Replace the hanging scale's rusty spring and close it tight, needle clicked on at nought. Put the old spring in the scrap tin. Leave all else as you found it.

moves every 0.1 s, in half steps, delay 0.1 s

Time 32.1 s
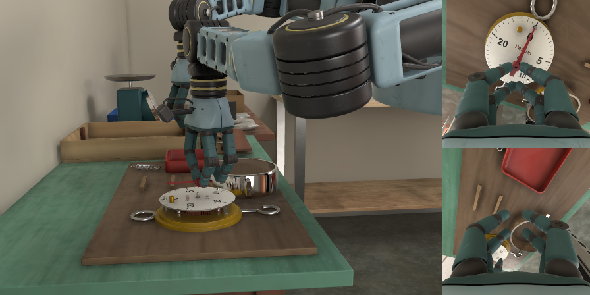C511 R488538497500600499586500551019t519482631i519518631m481518631r481482631e536469556 L499551441499600500452499588007t519511630i519488630m481494630r481504630e529504370

L583492410t500491497i500516493m500515492r500484492
L590498403i500515494m500514493r500485493
R503500494t500501500i500499500m500499500r500501500 L589504405t500492497i500514494m500513493r500486493
R500504472t500504498i500494498m500494498r500506498 L580526414i500513495m500513494
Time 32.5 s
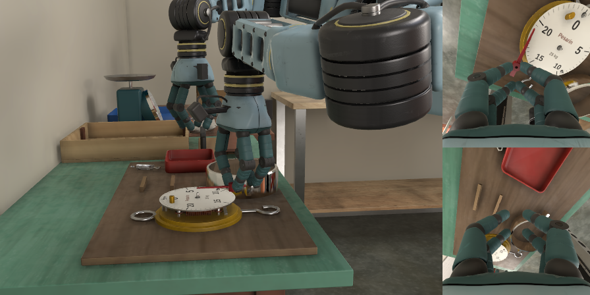C511 R488538497500600500586500551019t519482631i519518631m481518631r481482631e536469556 L512550426499600501452499588008t519512631i519488630m481494630r481504631e536504357

R498508443t500501500i500500501m500499500r500501500 L566548430
R496512411t500503499i500496499m500495499r500505499 L540566455m500512494r500487493
R495516390t500505499i500493498m500492498r500508498 L521566479
R494518380t500501500i500498500m500499500r500501500 L507546495i500513494
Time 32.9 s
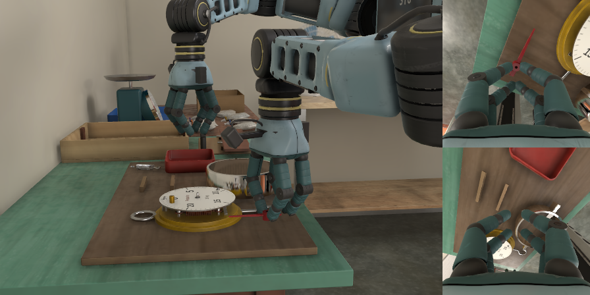C511 R487540483500600500586500551012t519486630i519514630m481513630r481487630e528468546 L522560415499600500452499588008t519512631i519488631m481493631r481504631e549507343

R494518378t500498501i500502501m500503501r500497501 Lt500492497
R494516378 L502506500
R496518378e464510392 Li500512495
R494518378
